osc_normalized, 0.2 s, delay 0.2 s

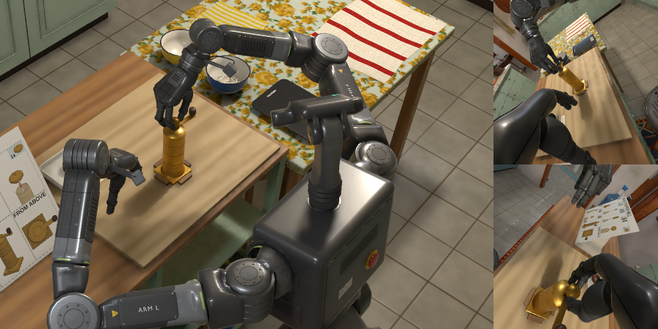R 509 -105 197, 0 -2 -100, 11 99 -2, 18, tips 14 32 124, 24 64 125, 6 65 124, -10 40 62, -21 39 56. L 419 169 233, -1 -1 -100, -25 97 0, 94, tips 15 7 125, 24 -101 125, 6 -102 126, -10 -40 66, -21 -39 59. Base. Camera -418 1008 1571, 37 -58 -72, -78 -61 9

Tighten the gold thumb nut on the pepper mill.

[-0.001, -0.001, 0.000, 0.001, -0.010, -0.545, 0.94, 0.000, 0.000, 0.000, 0.000, 0.000, 0.000, 0.000, 0.000, 0.000, 0.000, 0.007, -0.009, 0.000, 0.003, -0.008, 0.000, 0.000, 0.000, 0.000, 0.000, 0.000, -0.96, 0.000, 0.000, 0.000, 0.000, 0.000, 0.000, 0.000, 0.000, 0.000, 0.000, 0.000, 0.000, 0.000, 0.000, 0.000, 0.000, 0.000, 0.000]
